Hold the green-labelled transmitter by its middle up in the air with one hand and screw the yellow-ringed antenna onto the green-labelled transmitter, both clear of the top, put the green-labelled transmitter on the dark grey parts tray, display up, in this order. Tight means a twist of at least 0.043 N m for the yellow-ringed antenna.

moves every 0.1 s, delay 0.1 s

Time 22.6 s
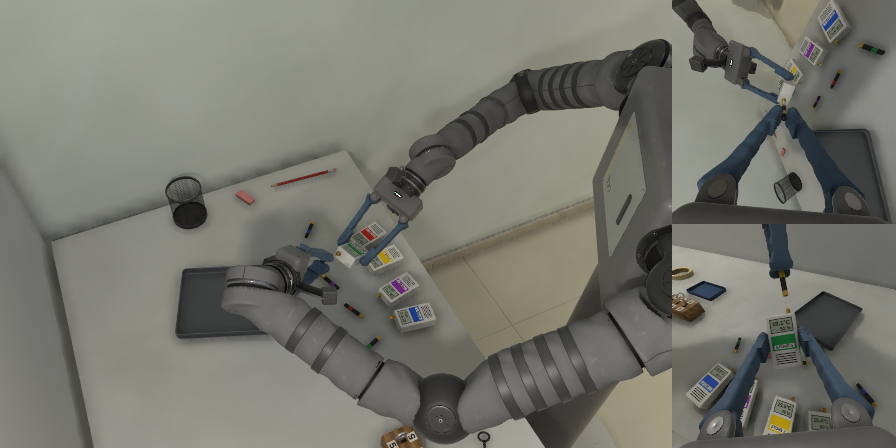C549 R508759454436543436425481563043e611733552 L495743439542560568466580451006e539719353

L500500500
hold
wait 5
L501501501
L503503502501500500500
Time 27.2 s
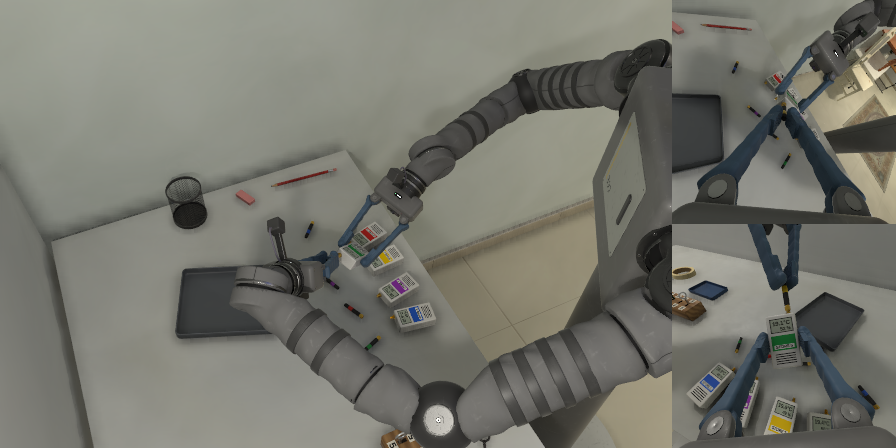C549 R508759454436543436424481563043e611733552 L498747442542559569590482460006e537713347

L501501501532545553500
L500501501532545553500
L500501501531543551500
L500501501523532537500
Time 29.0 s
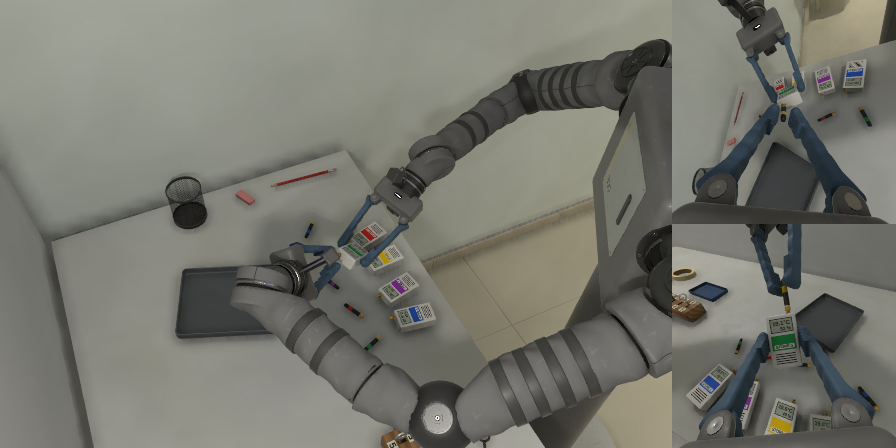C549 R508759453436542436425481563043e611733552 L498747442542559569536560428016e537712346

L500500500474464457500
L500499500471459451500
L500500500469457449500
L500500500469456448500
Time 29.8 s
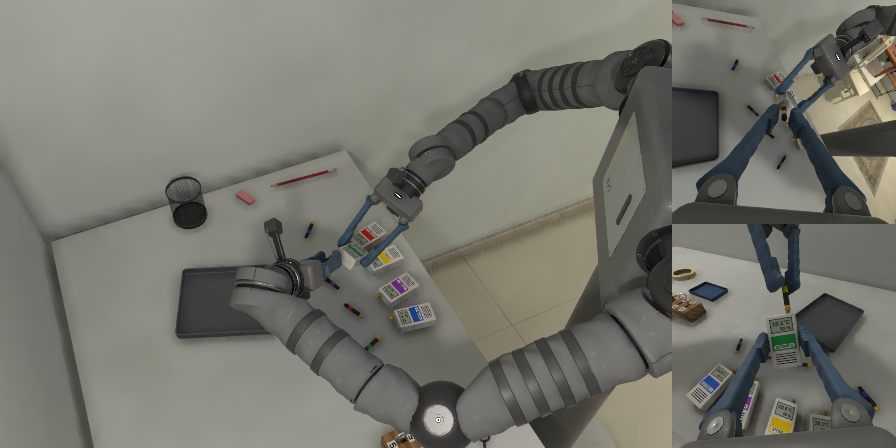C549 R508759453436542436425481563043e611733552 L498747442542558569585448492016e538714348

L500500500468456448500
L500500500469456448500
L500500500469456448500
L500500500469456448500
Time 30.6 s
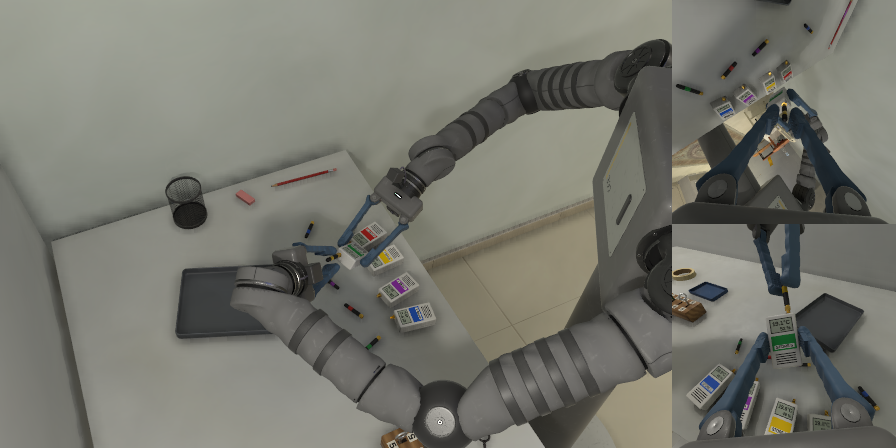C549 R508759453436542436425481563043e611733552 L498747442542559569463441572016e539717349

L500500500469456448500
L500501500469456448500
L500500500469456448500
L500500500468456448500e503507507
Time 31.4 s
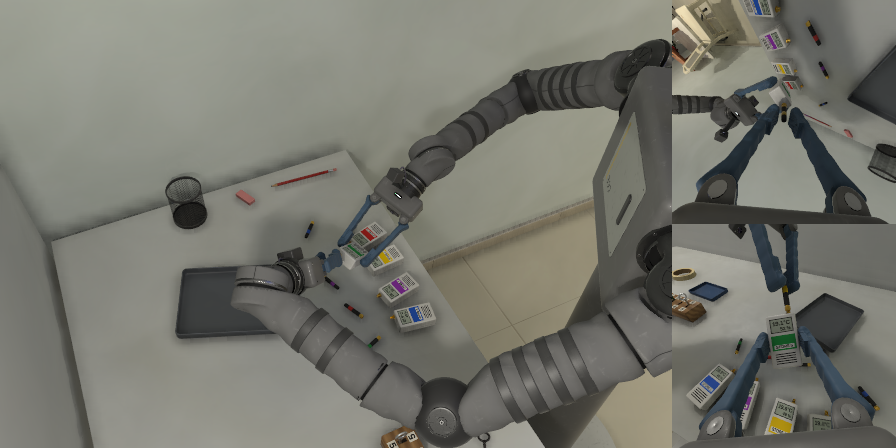C549 R508759453436542436425481563043e611733552 L498747442542559569419559498016e540721353

L500500500469456448500
L500500500470458450500
L500500500478469463500
hold
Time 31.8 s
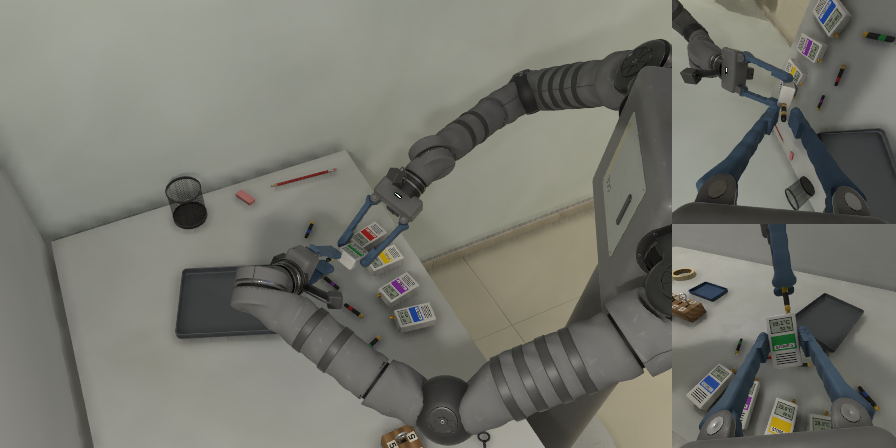C549 R508759453436542436425481563043e611733552 L498747442542559569471581449016e541723354

hold
hold
hold
hold
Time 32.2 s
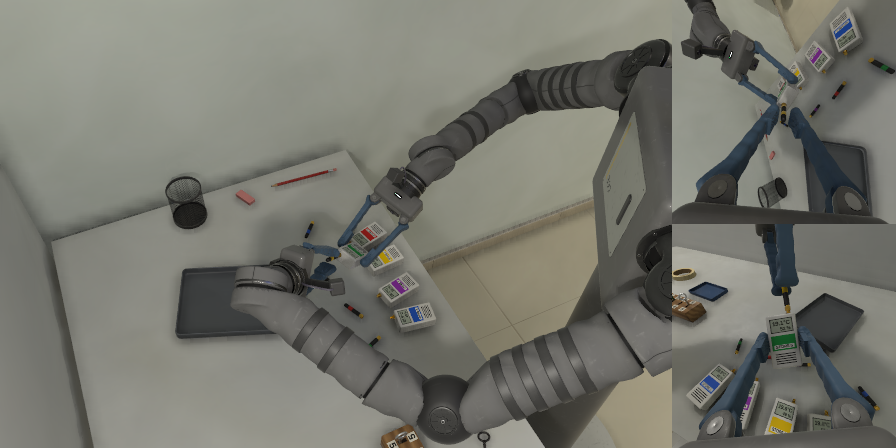C549 R508759453436542436425481563043e611733552 L498747442542559569480580444016e541723355

L500500500500500500484
hold
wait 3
L500500500
L500500500501502503500
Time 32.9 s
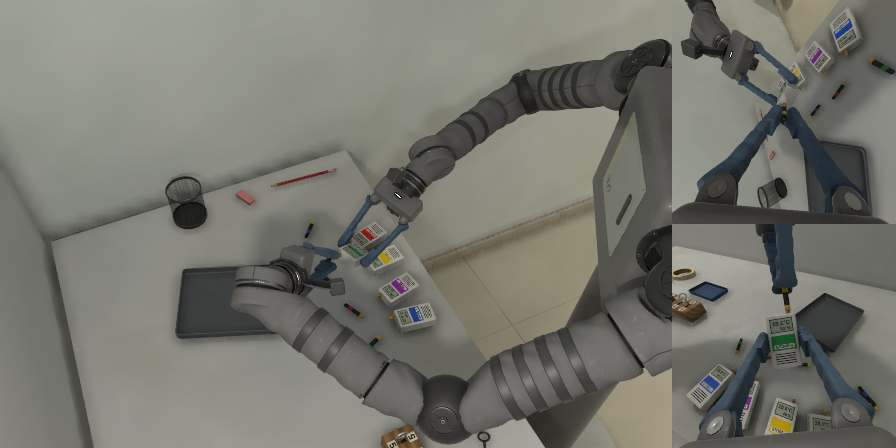C549 R508759453436542436425481563043e611733552 L498747442542559569480580444006e541723355

L500500500509513516500
L500500500519526531500e499498498
L500500500526536543500
L500500500529541549500
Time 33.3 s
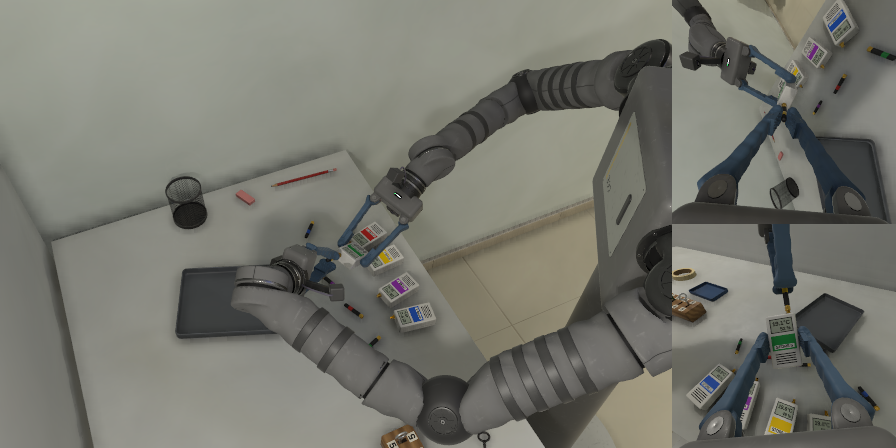C549 R508759453436542436425481563043e611733552 L498747442542559569457580458006e541722354

L500500500530543551500
L500500500531544552500
L500500500531544552500
L500500500531544552500
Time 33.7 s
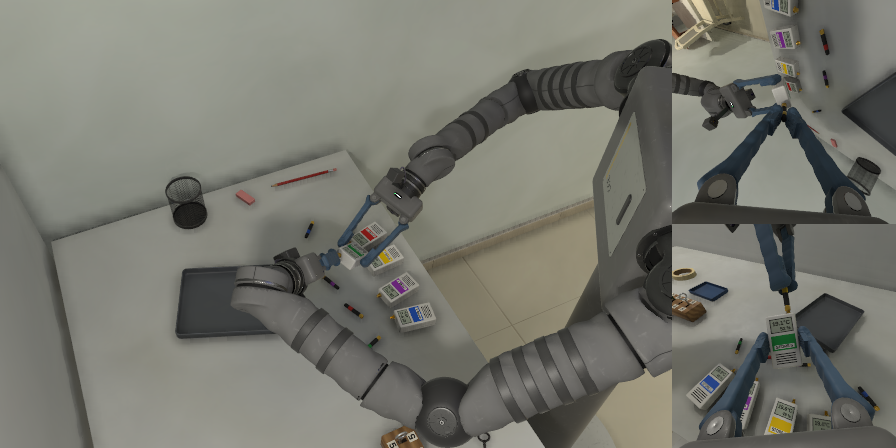C549 R508759453436542436424481563043e611733552 L498747442542559569413548513006e540720352

L500500500531544552500
L500500500531544552500e499496496
L500500500532544552500
L500500500532544552500
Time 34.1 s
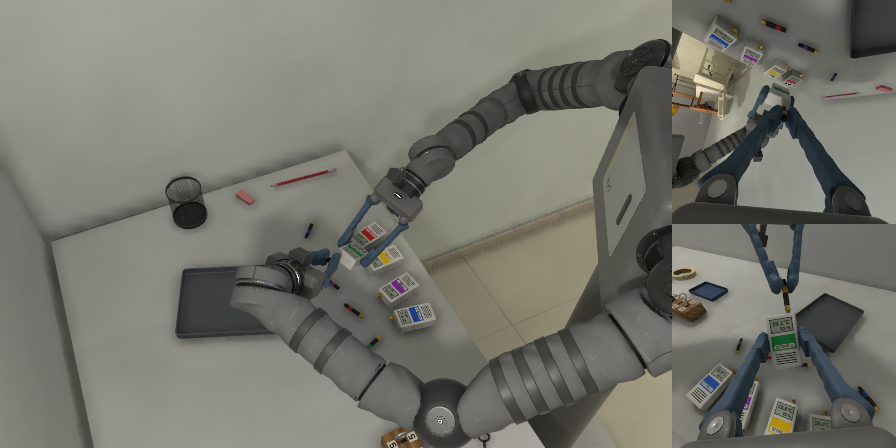C549 R508759453436542436424481563043e611733552 L498747442542559569422485561006e539718350

L500500500532544552500
L500500500532544552500
L500500500532544552500
L500500500532543552500
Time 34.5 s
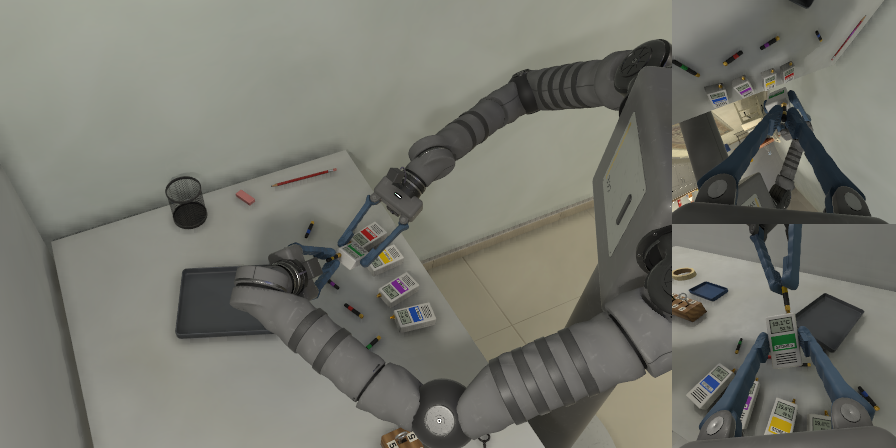C549 R508759453436542436424481563043e611733552 L498747442543559569480432570006e538716349

L500500500532543552500
L500500500532544552500
L500500500531544552500e500498498
L500500500531544552500
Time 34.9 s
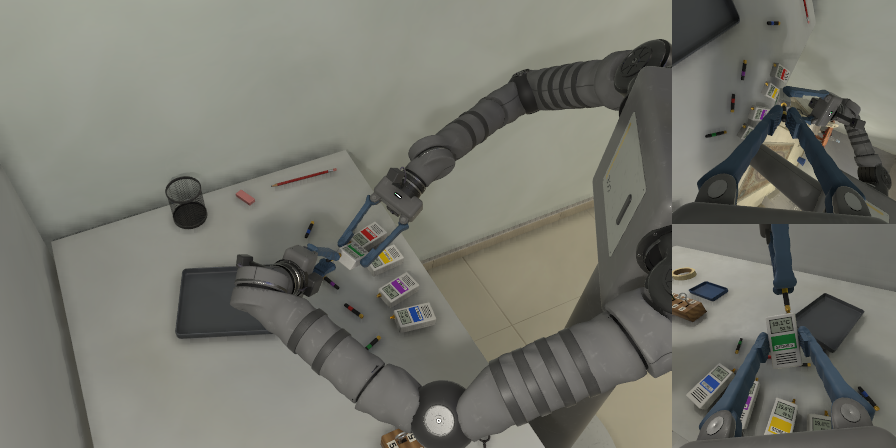C549 R508759453436542436424481563043e611733552 L498747442542559569551422536006e538714348

L500500500532544552500
L500500500532544552500
L500500500532544552500
L500500500532544552500
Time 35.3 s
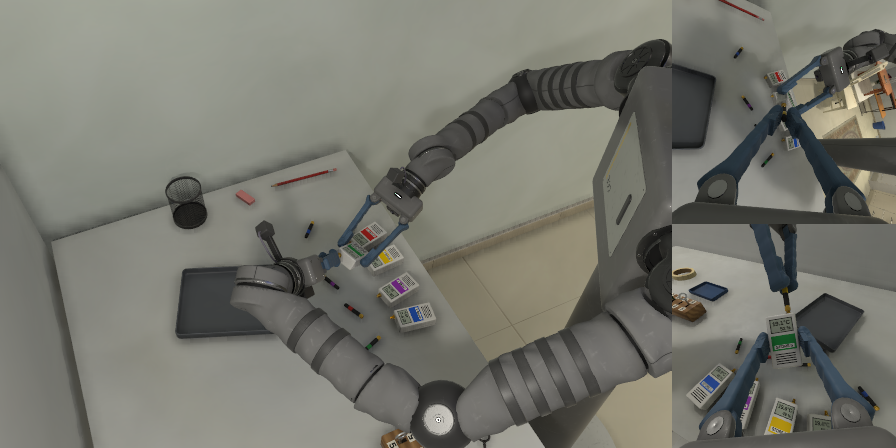C549 R508759453436542436424481563043e611733552 L498747442542559569590461478006e537713347

L500500500532544552500
L500500500531544552500
L500500500531544552500
L500500500530542550500
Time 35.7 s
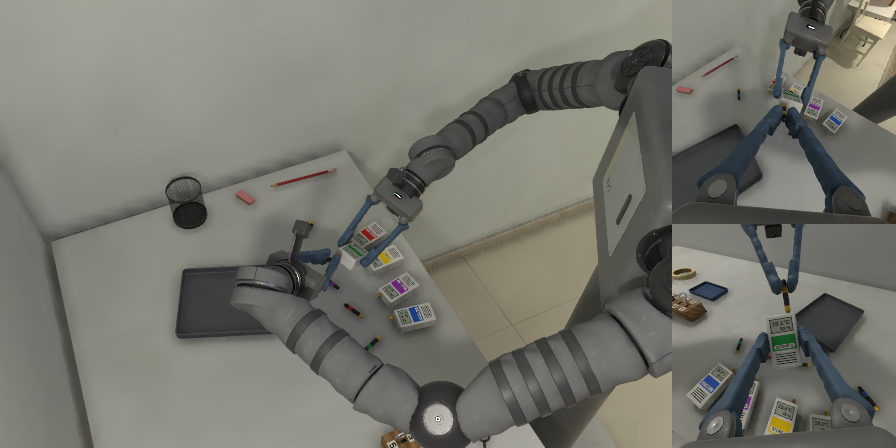C549 R508759453436543436424481563043e611733552 L498747442542559569572525435006e537712347

L500500500522531537500e500501500
hold
hold
hold
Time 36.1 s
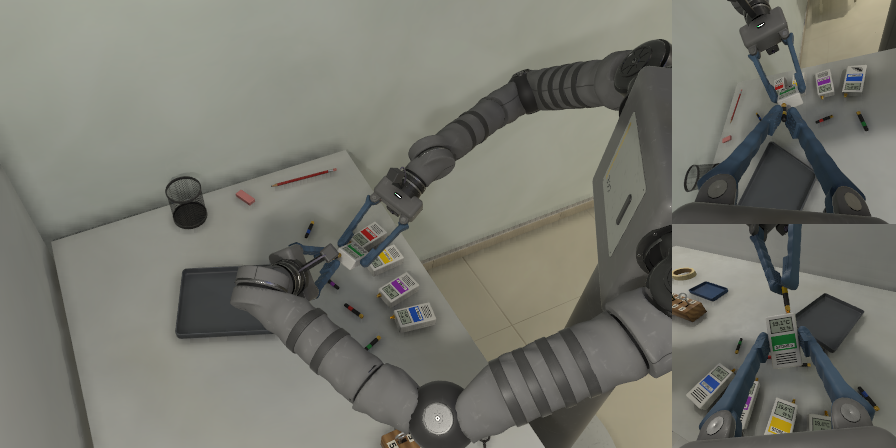C549 R508759453436542436424481563043e611733552 L498747442542559569532561428006e537712347

hold
hold
L500500500501500500510
hold
hold
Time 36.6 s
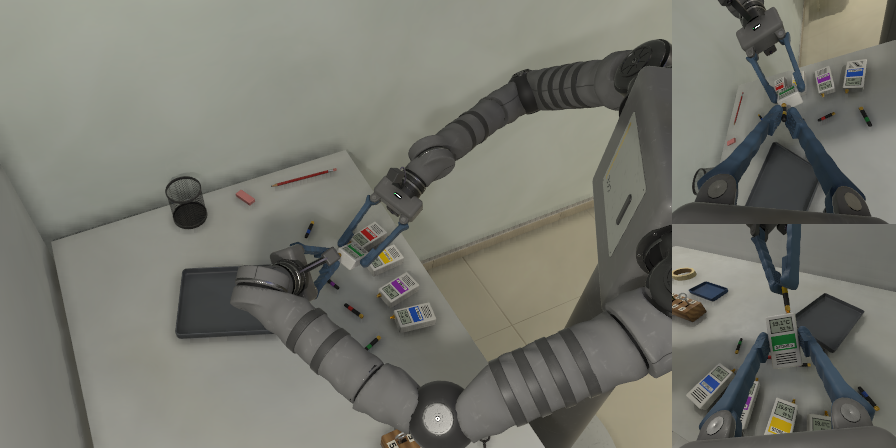C549 R508759453436542436424481563043e611733552 L498747442542559569531562428006e537712347

L500500500500500500500
hold
hold
L500500500498498497500
L500500500490487484500
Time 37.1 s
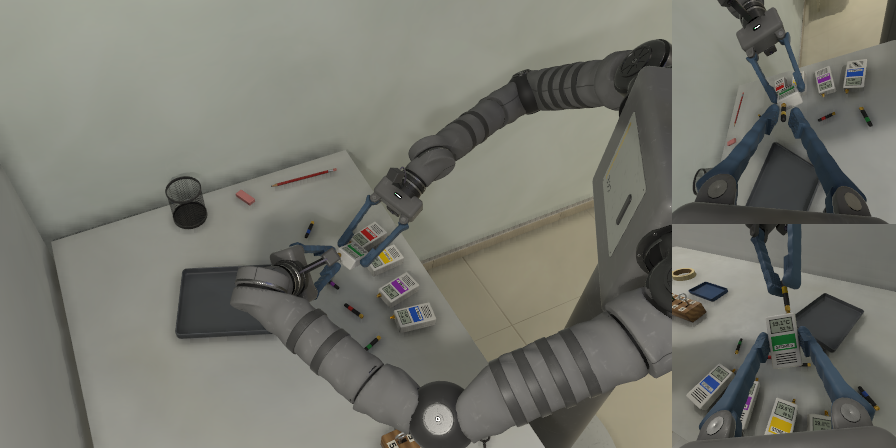C549 R508759453436542436425481563043e611733552 L498747442542559569531562428016e537712347

L500500500481474469500
L500500500474463457500
L500500500471458452500
L500500500470457450500
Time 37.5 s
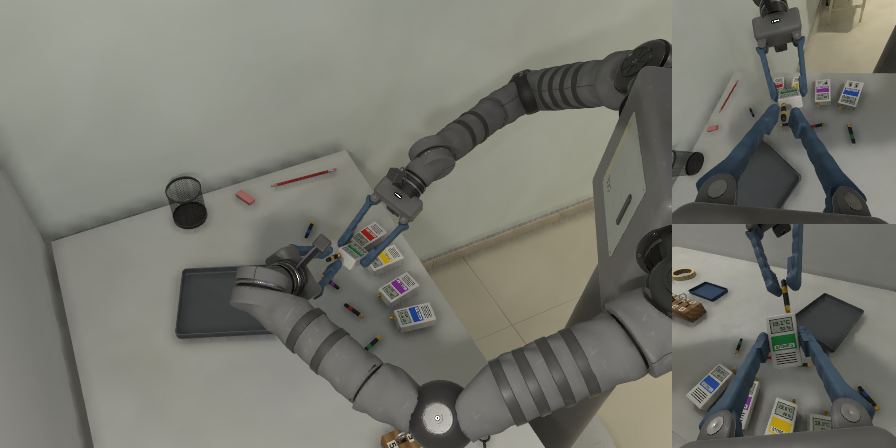C549 R508759453436542436425481563043e611733552 L498747442542559569566533432016e537712347

L500500500469456449500
L500500500469456448500e502505503
L500500500469456448500e502506504
L500500500469456448500
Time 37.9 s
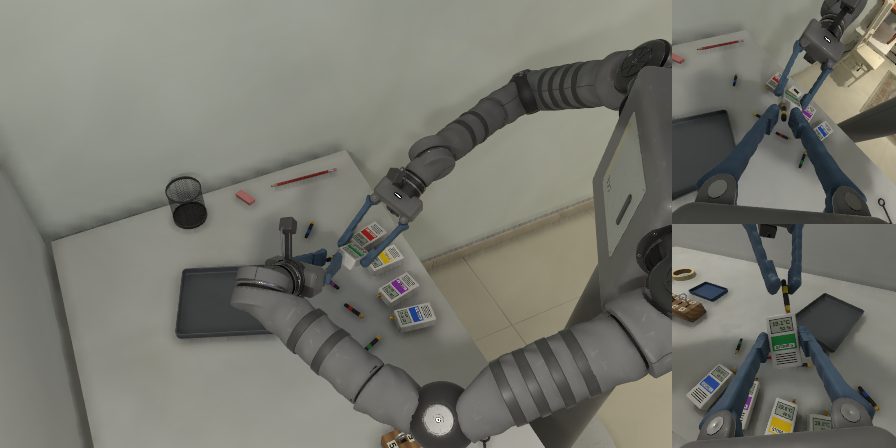C549 R508759453436542436425481563043e611733552 L498747442542559569591469471016e538714347

L500500500469456448500
L500500500468456448500
L500500500468456448500
L500500500468456448500
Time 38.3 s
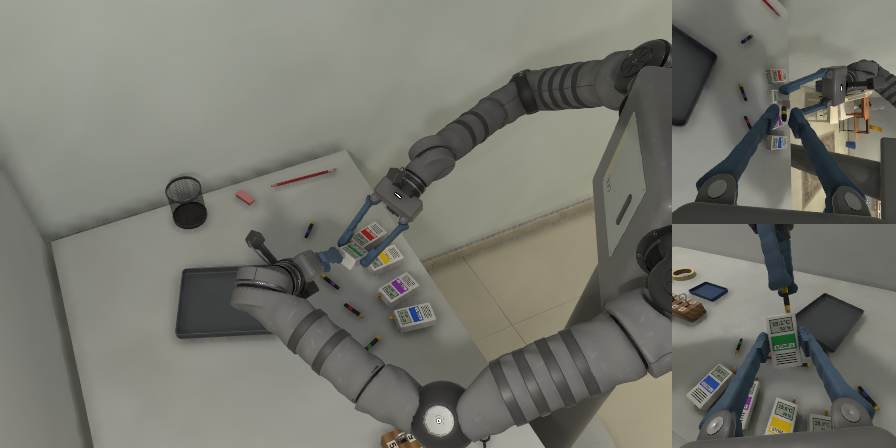C549 R508759453436542436425481563043e611733552 L498747442542559569559424528016e538715348

L500500500469455448500
L500500500469455448500e503507504
L500500500469456448500e503508505
L500500500469456448500
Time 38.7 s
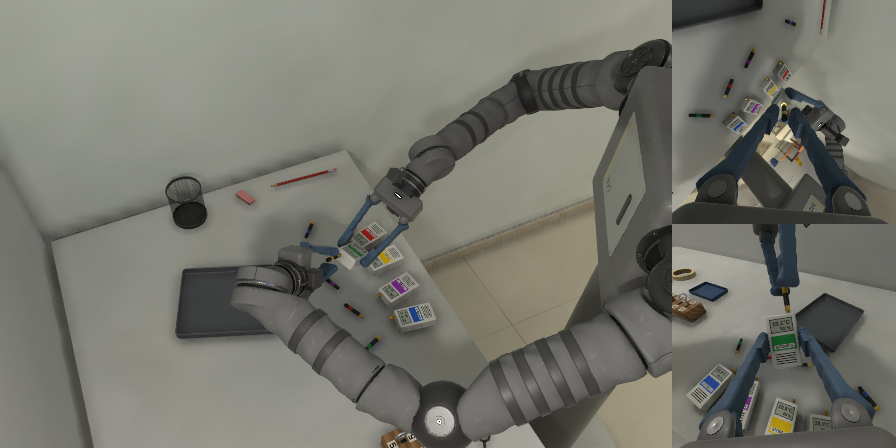C549 R508759453436542436425481563043e611733552 L498747442542559569490427568016e539716349

L500500500469456448500
L500500500468456448500
L500500500468456448500
L500500500469456448500
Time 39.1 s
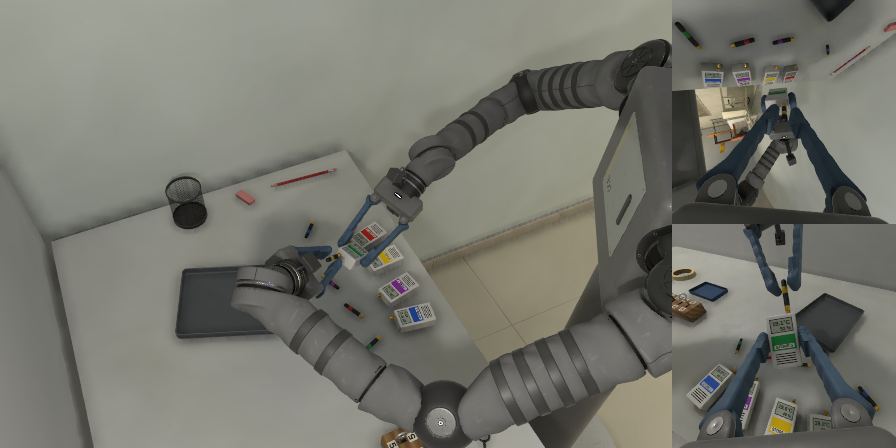C549 R508759453436542436425481563043e611733552 L498747442542559569428476564016e539718350

L501501500469456448500
L501500500469456447500e503508507
L500500501469456447500e503508508
L500500501469456448500e503508509
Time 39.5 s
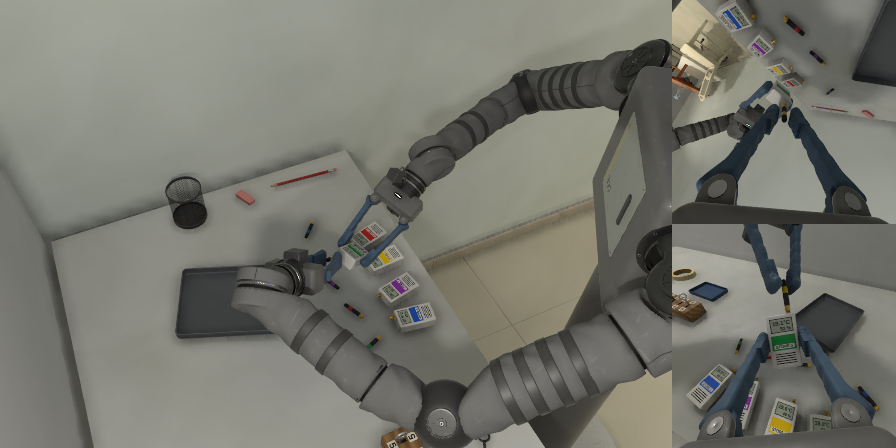C549 R508759453436542436425481563043e611733552 L498747442542559569411540520016e540720352

L500501500468456448500e503507508
L500500500468456448500
L500500500470458450500
L500500500478469463500
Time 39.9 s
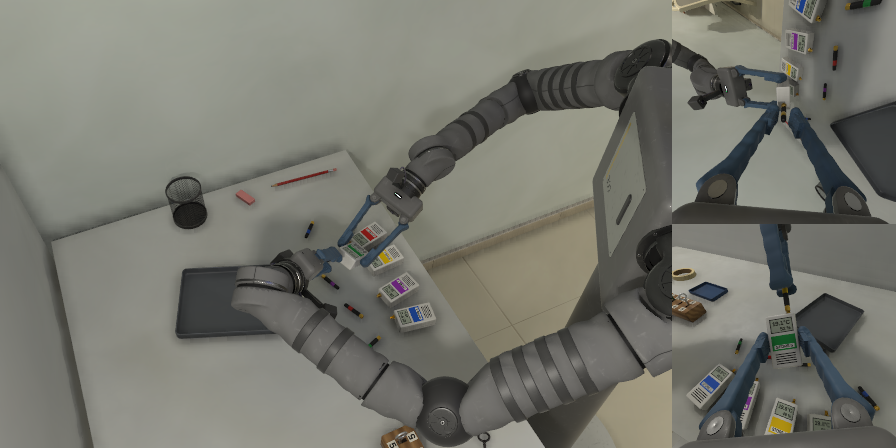C549 R508759453436542436425481563043e611733552 L498747442542559569450579463016e541722354

hold
hold
hold
hold
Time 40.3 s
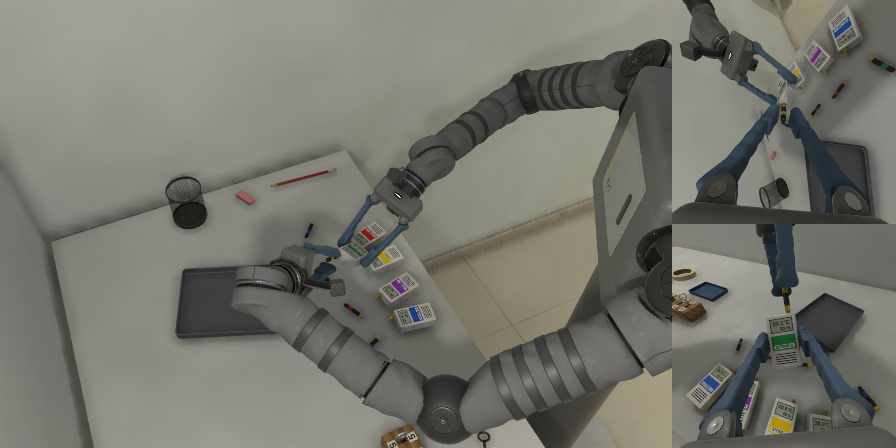C549 R508759453436542436425481563043e611733552 L498747442542559569480580444016e541723355

hold
L500500500500500500484
hold
hold
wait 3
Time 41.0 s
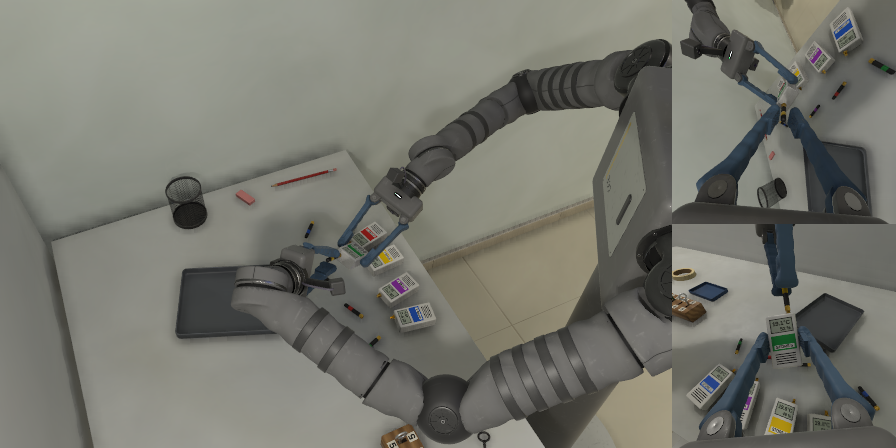C549 R508759453436542436425481563043e611733552 L498747442542559569480580444007e541723355

L500500500502502503500
L500500500510513516500
L500500500519526531500
L500500500526536543500
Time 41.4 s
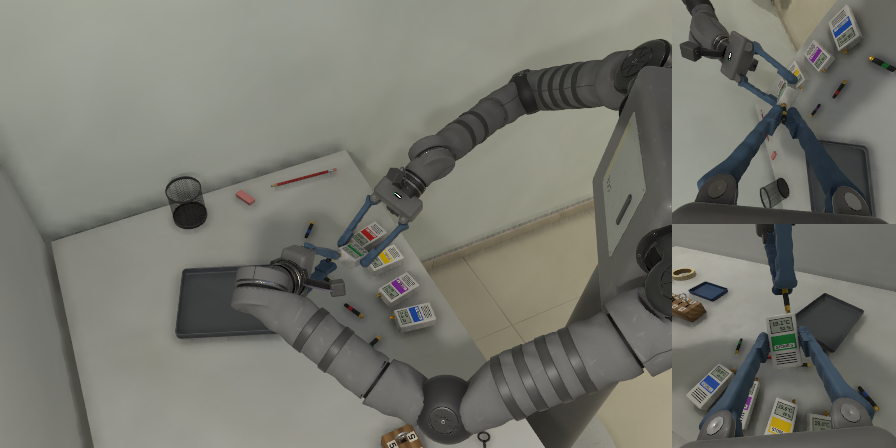C549 R508759453436542436424481563043e611733552 L498747442542559569470581450006e541723354

L500500500529541549500
L500500500530543551500
L500499500531544552500e497494496
L500500500531544552500
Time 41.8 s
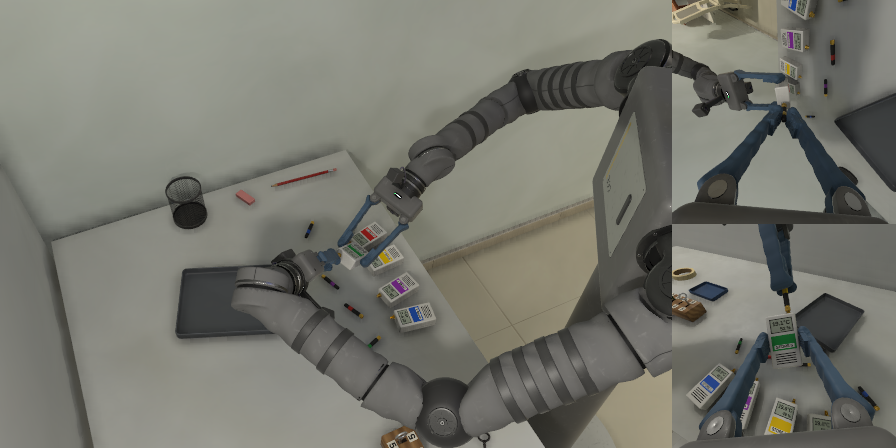C549 R508759453436542436424481563043e611733552 L498747442542559569420560498006e540720352

L500500500531544552500
L500500500531544552500
L500500500531544552500
L500500500532544552500
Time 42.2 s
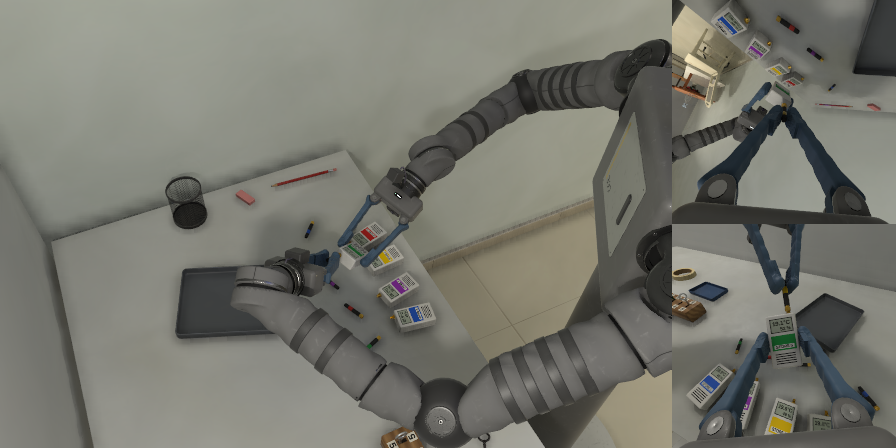C549 R508759453436542436424481563043e611733552 L498747442542559569414502551006e539718351

L500500500532544552500
L500500500532544552500
L500500500532544552500
L500500500532543552500e500498497
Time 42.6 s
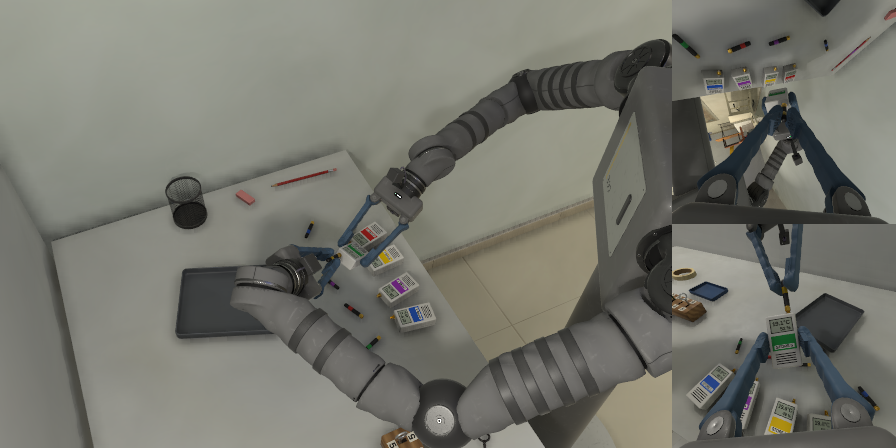C549 R508759453436542436424481563043e611733552 L498747442543559569463442572006e538716349

L500500500532543552500e500499497
L500500500532543552500e500499497
L500500500531544552500e499497497
L500500500531544552500
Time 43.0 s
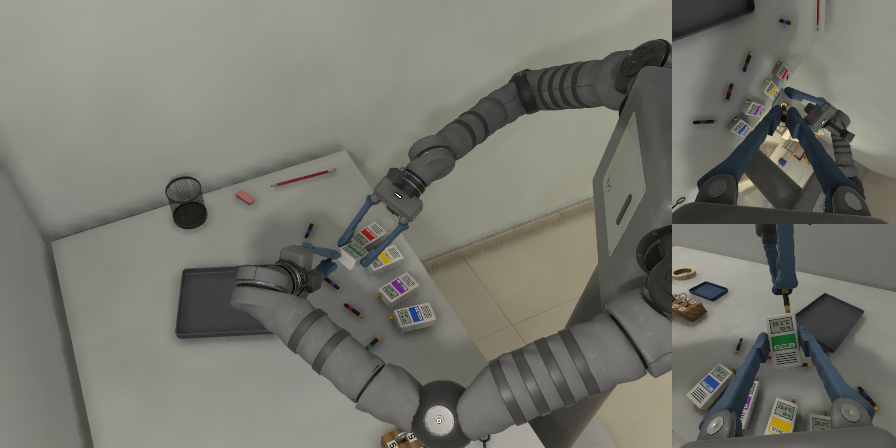C549 R508759453436542436424481563043e611733552 L498747442542559569534419548006e538715348

L500500500532544552500
L500500500532544552500
L500500500532544552500
L500500500532544552500
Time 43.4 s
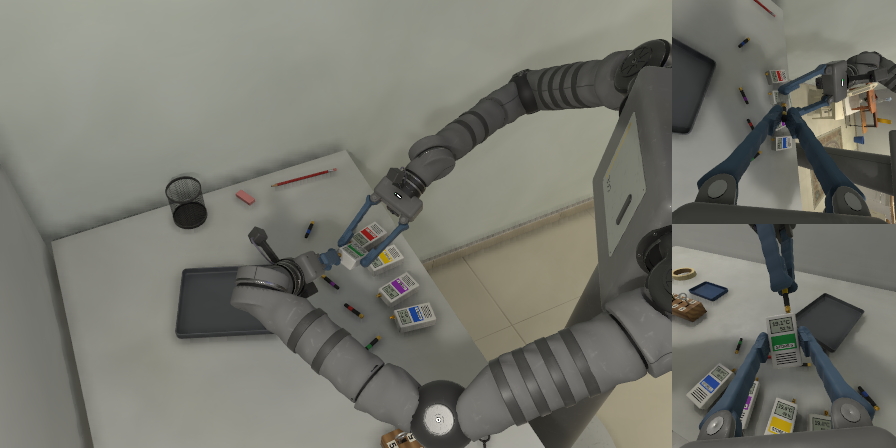C549 R508759453436543436424481563043e611733552 L498747442542559569585447493006e537714348

L500500500532544552500
L500500500531544552500
L500500500531544552500
L500500500531544552500
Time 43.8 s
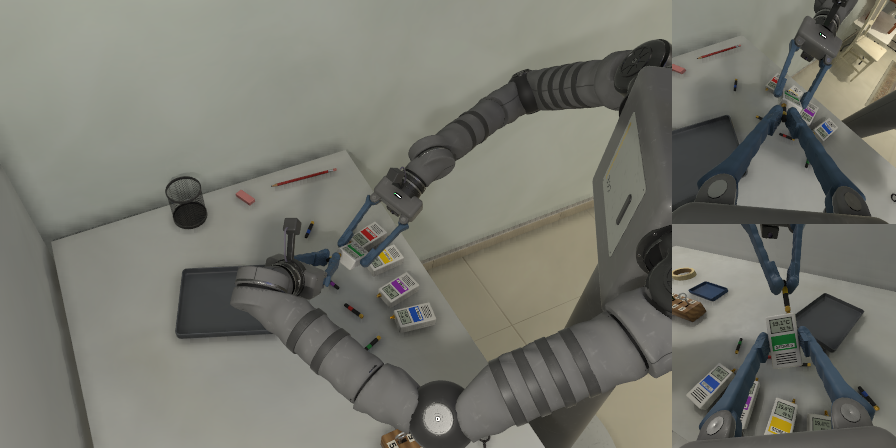C549 R508759453436543436424481563043e611733552 L498747442542559569582509443006e537712347

L500500500530542550500e500500499
L500500500522531537500
hold
hold
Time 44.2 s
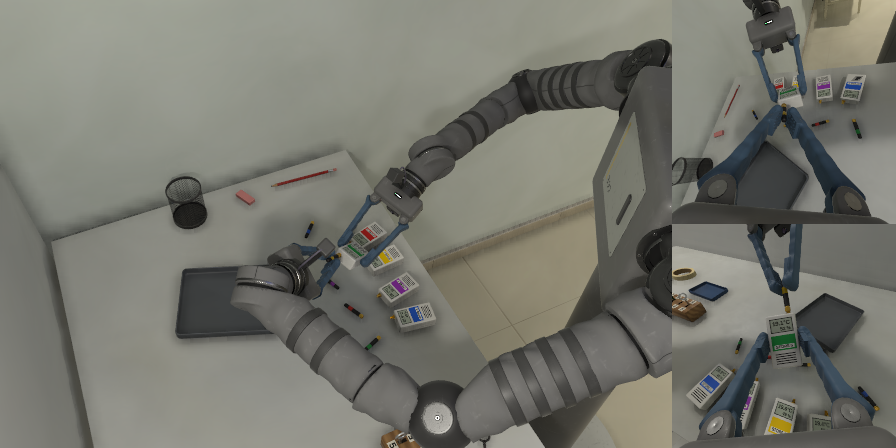C549 R508759453436542436424481563043e611733552 L498747442542559569536559428006e537712347

hold
L500500500501501501500
hold
hold
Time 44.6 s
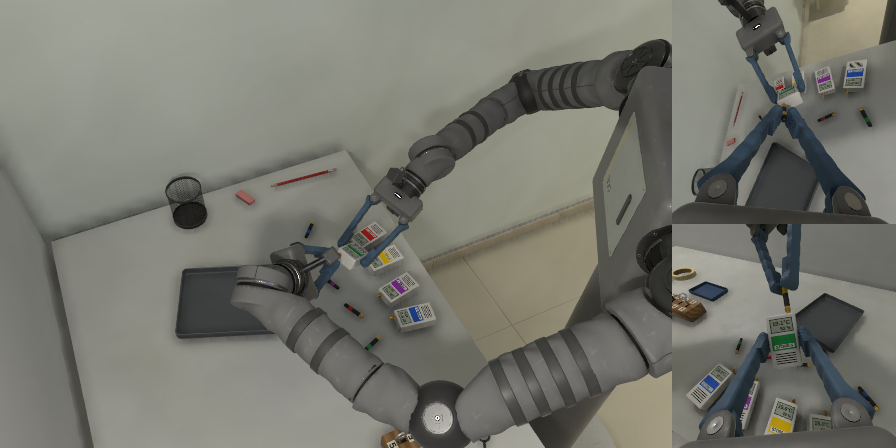C549 R508759453436542436424481563043e611733552 L498747442542559569531562428006e537712347

hold
L500500500500500500510
hold
hold
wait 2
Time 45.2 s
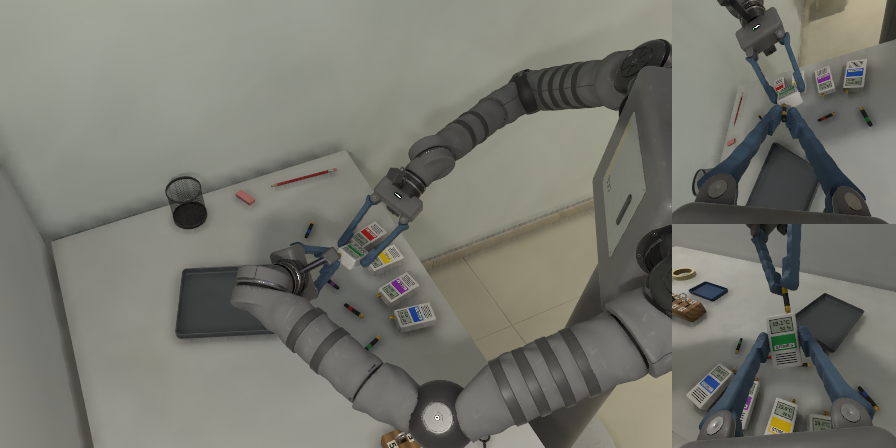C549 R508759453436542436425481563043e611733552 L498747442542559569530562428016e537712347

hold
L500500500499497497500
L500500500491486484500
L500500500481473469500
L500500500474464457500
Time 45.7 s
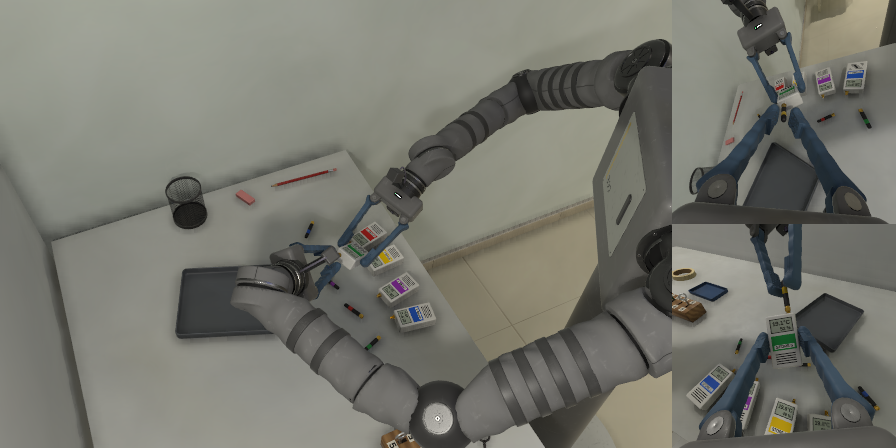C549 R508759453436542436425481563043e611733552 L498747442542559569541556428016e537712347

L500500500470459451500
L500500500469457449500
L500500500469456448500e502505502
L500499500469455448500e502506502
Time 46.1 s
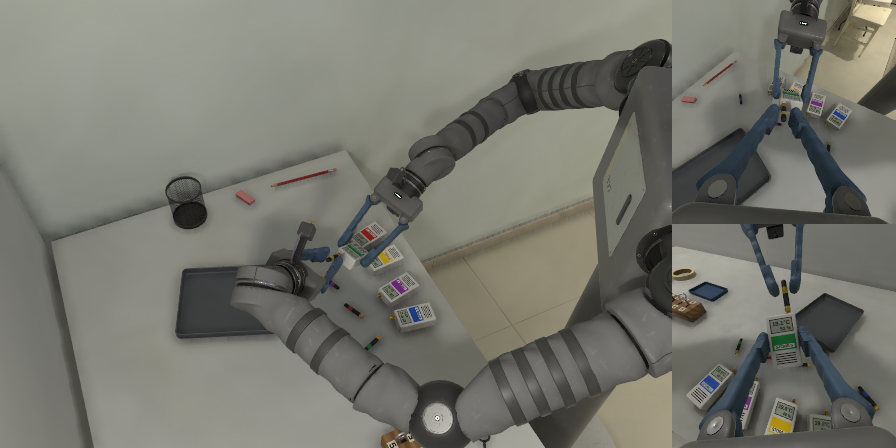C549 R508759453436542436425481563043e611733552 L498747442542559569585501447016e537712347

L500500500469455448500e503507502
L500500500468455448500
L500500500468456448500
L500500500468456447500
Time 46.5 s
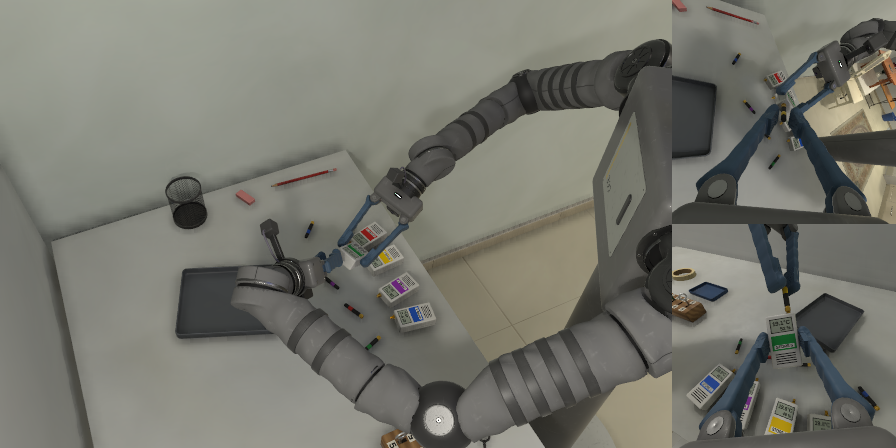C549 R508759453436542436425481563043e611733552 L498747442542559569581442500016e538714348

L500500500469456447500
L500500500469455448500
L500500500468455448500e503507503
L500500500468456448500
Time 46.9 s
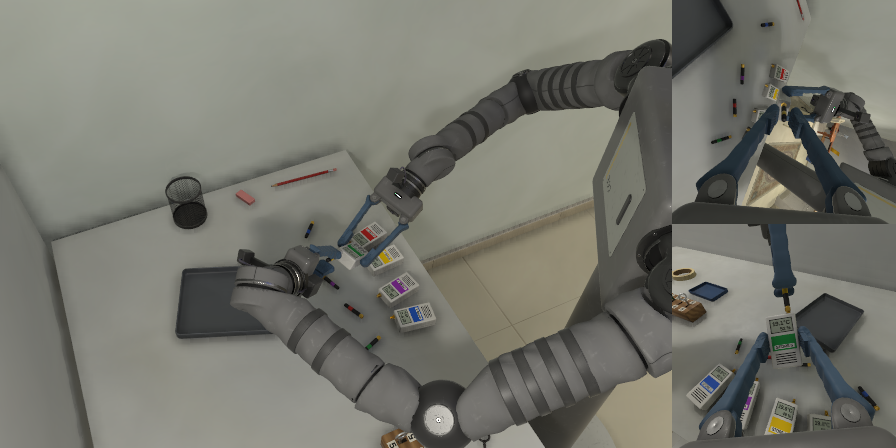C549 R508759453436542436425481563043e611733552 L498747442542558569525419553016e538715348

L500500500468456447500
L500500500469456447500
L500500500468456448500
L500500500468456448500
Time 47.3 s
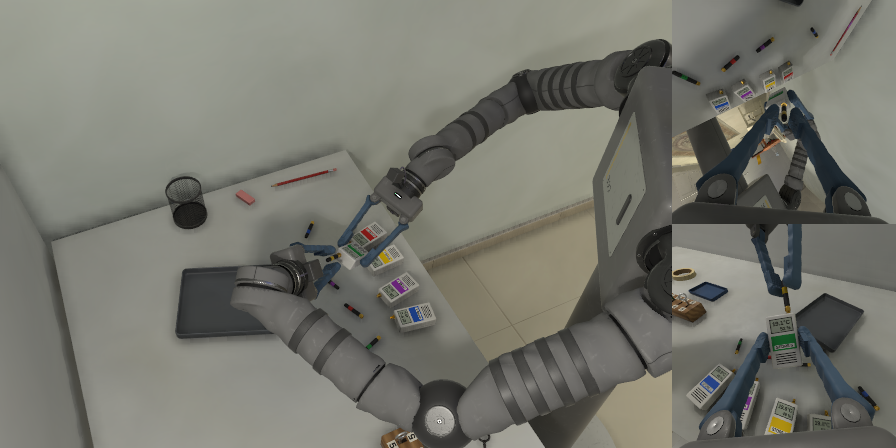C549 R508759453436542436425481563043e611733552 L498747442542558569453449572016e539717350

L500500500468456448500
L500500500468455448500e503508505
L500500500469455448500
L501500500469456447500
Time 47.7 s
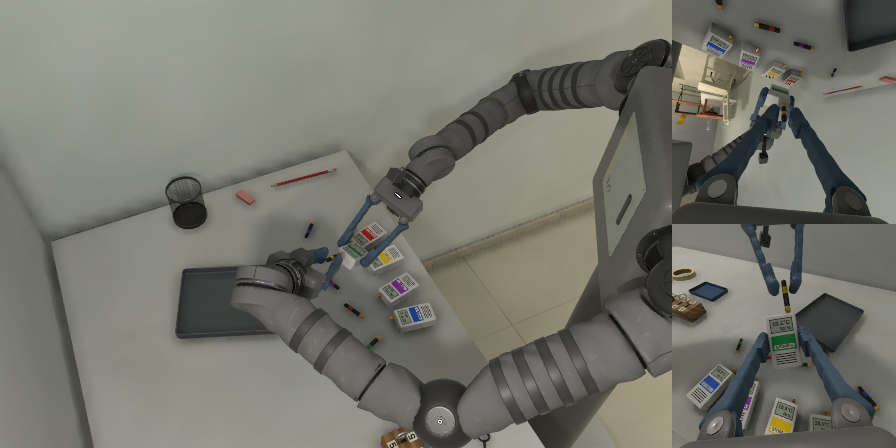C549 R508759453436542436425481563043e611733552 L498747442542559569411511545016e539719351

L500500500469456447500
L500500500468456447500
L500501500468456448500
L500500500468456448500e503508508
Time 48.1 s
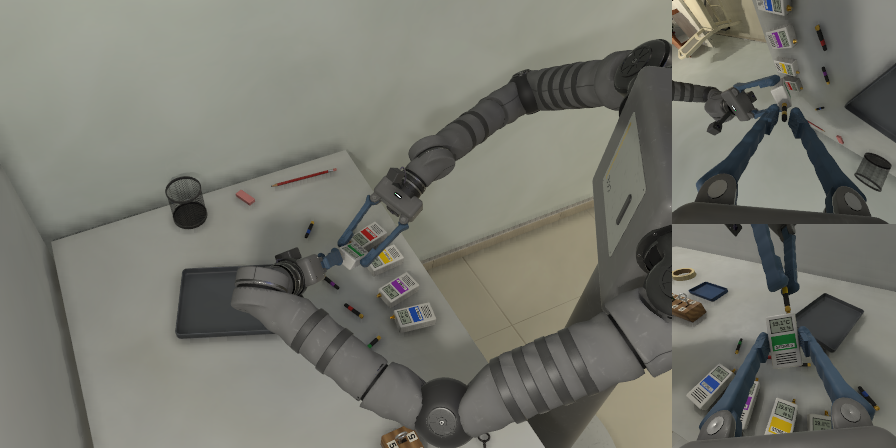C549 R508759453436542436425481563043e611733552 L498747442542559569426566489016e540721353

L500500500470458450500
L500500500478469463500
hold
hold
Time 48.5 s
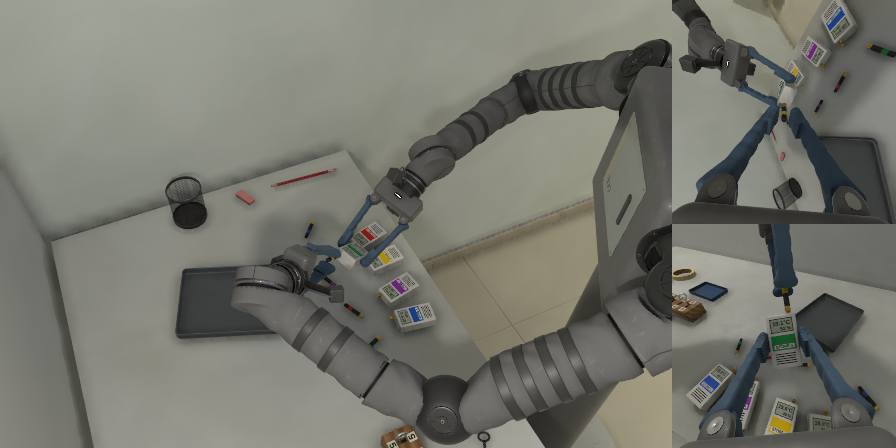C549 R508759453436542436425481563043e611733552 L498747442542559569477581445016e541723355

L500500500498497497500
hold
hold
hold
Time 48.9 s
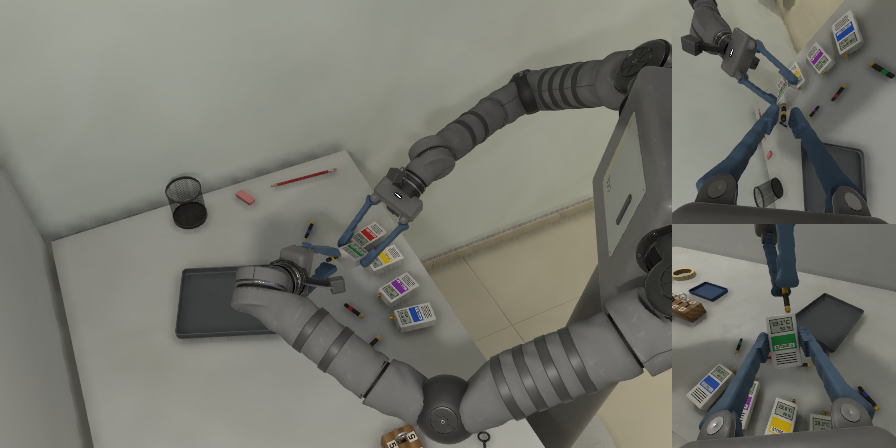C549 R508759453436542436425481563043e611733552 L498747442542559569484580442016e541723355

L500500500500500500491
hold
hold
hold
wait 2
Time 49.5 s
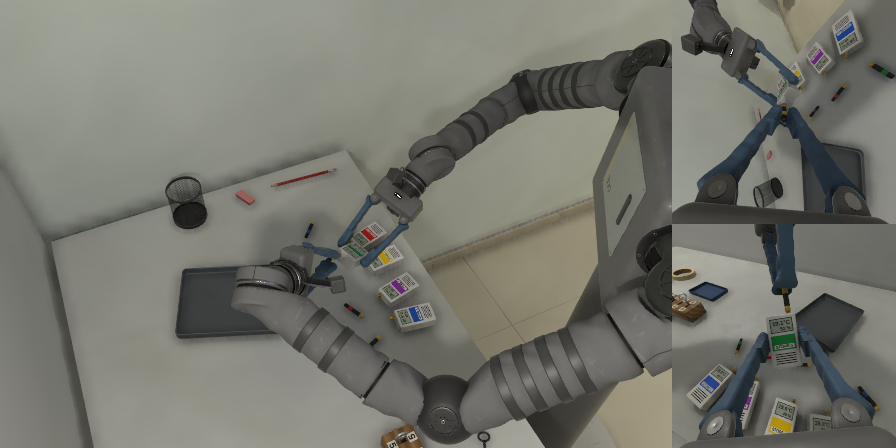C549 R508759453436542436425481563043e611733552 L498747442542559569484580442007e541723355

L500500500502503503497
L500500500510514516500
L500500500519527531500
L500500500526536543500
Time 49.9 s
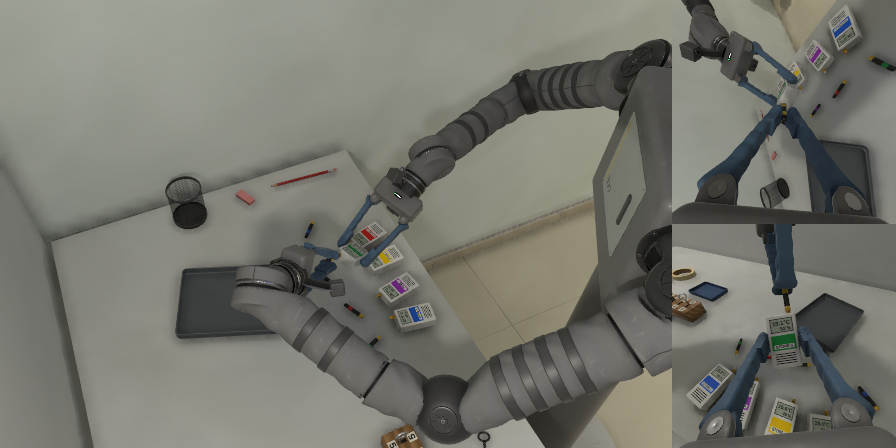C549 R508759453436542436425481563043e611733552 L498747442542559569467581452006e541722354

L500500500530541549500
L500500500531543551500
L500500500531544552500
L500500500531544553500e498495496
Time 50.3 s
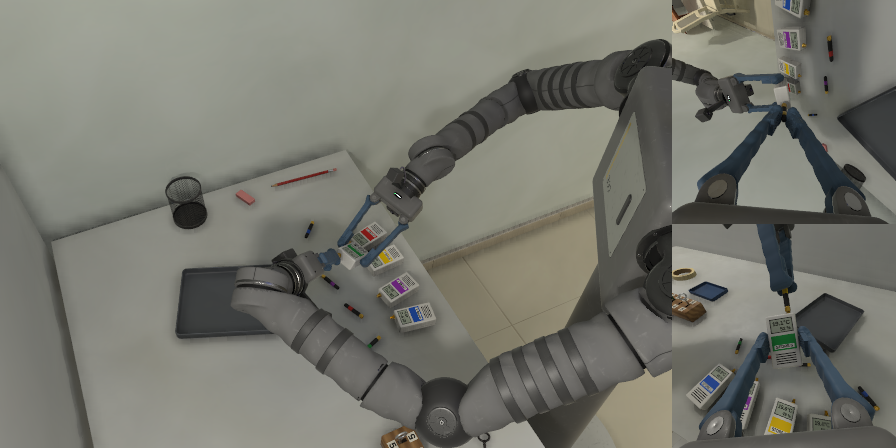C549 R508759453436542436425481563043e611733552 L498747442542558569417556503006e540720352

L500500500531544553500
L500500500532544553500
L500500500532544553500
L500500500532544553500
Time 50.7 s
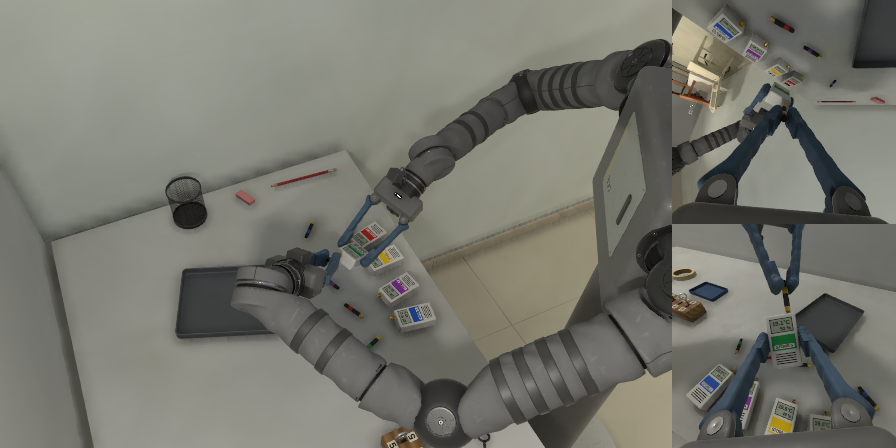C549 R508759453436542436424481563043e611733552 L498747442542558569417495555006e539718350

L500500500531544553500
L500500500531544552500
L500500500531544552500
L500500500531544552500
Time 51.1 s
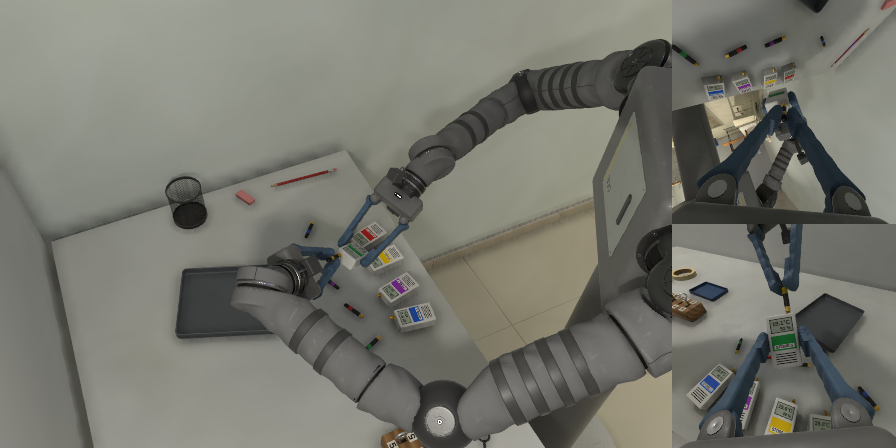C549 R508759453436542436424481563043e611733552 L498747442542559569469437572006e538716349

L500500500532544553500e499498498
L500500500532544553500
L500500500532544553500
L500500500532544553500
